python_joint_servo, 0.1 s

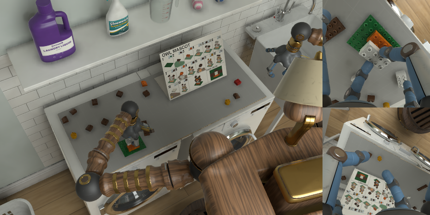R joints 70 101 -78 125 106 -94 -34, 531 -318 384, 0 0 -100, 0 100 0, 44, tips 0 -32 179, 146 0 158, 0 32 179, -146 0 158. L joints 86 76 -105 122 70 -85 52, 494 444 81, 0 0 -100, -97 -23 0, 25, tips 0 22 178, 115 0 177, 0 -22 178, -115 0 177. Torso joints 407. Base. Camera -360 587 1674, 53 -18 -83, -25 -97 5
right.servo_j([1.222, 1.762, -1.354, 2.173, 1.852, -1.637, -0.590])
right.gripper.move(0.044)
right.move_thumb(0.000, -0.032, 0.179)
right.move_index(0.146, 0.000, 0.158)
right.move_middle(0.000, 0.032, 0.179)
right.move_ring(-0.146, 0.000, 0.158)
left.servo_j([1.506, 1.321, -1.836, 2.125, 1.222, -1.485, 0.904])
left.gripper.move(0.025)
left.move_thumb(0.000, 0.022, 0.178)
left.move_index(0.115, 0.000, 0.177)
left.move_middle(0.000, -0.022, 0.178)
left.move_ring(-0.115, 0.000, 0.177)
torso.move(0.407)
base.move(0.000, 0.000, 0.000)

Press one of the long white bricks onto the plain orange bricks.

right.gripper.move(0.043)
right.move_index(0.146, 0.000, 0.157)
right.move_middle(0.000, 0.031, 0.178)
right.move_ring(-0.146, 0.000, 0.157)
left.servo_j([1.506, 1.311, -1.851, 2.117, 1.202, -1.479, 0.902])
left.gripper.move(0.010)
left.move_thumb(0.000, 0.000, 0.165)
left.move_index(0.115, 0.000, 0.178)
left.move_middle(0.000, 0.010, 0.157)
